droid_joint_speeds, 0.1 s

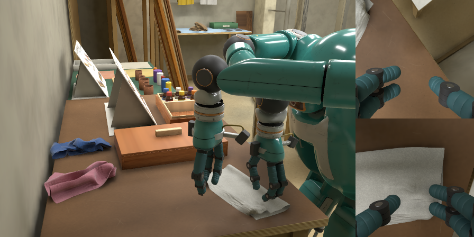R joints 116 1 -87 65 101 -78 -13, 387 206 49, 1 0 -100, -17 99 -1, 32, tips 0 -25 145, 12 24 146, -12 24 146. L joints 100 64 -77 84 -82 88 91, 554 252 122, 1 0 -100, 65 76 1, 32, tips 0 25 146, 12 -24 146, -12 -24 146. Torso joints 456. Base. Camera 784 855 502, -25 -91 -34, -96 27 0

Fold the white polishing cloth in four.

[-0.05, -0.05, -0.03, -0.04, -0.04, 0.03, 0.00, 0.74, 0.000, 0.000, 0.000, 0.000, 0.000, 0.000, 0.000, 0.000, 0.000, 0.00, 0.00, 0.00, 0.00, 0.00, 0.00, 0.00, 0.75, 0.000, 0.000, 0.000, 0.000, 0.000, 0.000, 0.000, 0.000, 0.000, 0.000, 0.000, 0.000, 0.00]
